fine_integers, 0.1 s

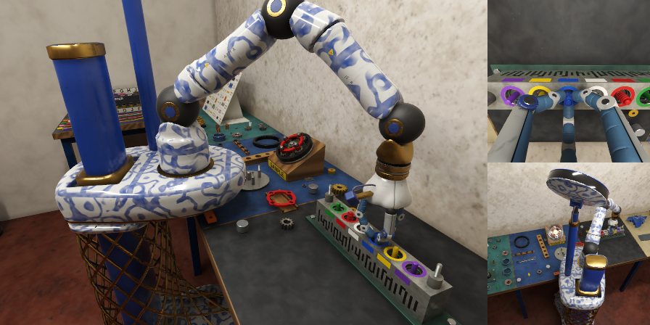R 510 -251 96, -1 0 -100, 18 98 0, 12, tips 0 -14 146, 11 7 146, -12 7 146. Base. Camera 219 -753 509, 1 91 -41, 100 -2 -4
50981,-25130,9593,-2876,-31197,-56,1152,0,-1395,14570,1132,708,14619,-1225,675,14626,0,0,0

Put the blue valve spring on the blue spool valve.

50983,-25155,9496,-2884,-31191,-62,1396,0,-1569,14589,1217,659,14602,-1377,668,14626,3,-3,0
